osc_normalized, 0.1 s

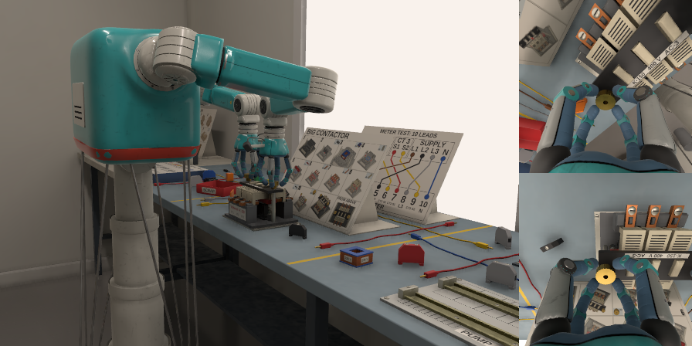R 391 -48 130, 0 0 -100, 66 75 0, 33, tips 0 -23 123, 23 0 123, 0 23 124, -23 0 123. L 381 105 132, 1 0 -100, -5 -100 0, 31, tips 0 23 123, 23 0 124, 0 -22 123, -22 0 123. Base. Camera -297 -1329 381, 44 88 -15, 89 -45 0

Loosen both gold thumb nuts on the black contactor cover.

[-0.001, -0.007, 0.001, -0.001, -0.001, -0.056, 0.49, 0.000, 0.000, 0.000, 0.000, 0.000, 0.000, 0.000, 0.000, 0.000, 0.000, 0.000, 0.000, 0.001, 0.001, 0.004, -0.005, 0.000, -0.056, 0.51, 0.000, 0.000, 0.000, 0.000, 0.000, 0.000, 0.000, 0.000, 0.000, 0.000, 0.000, 0.000, 0.000, 0.000, 0.000]
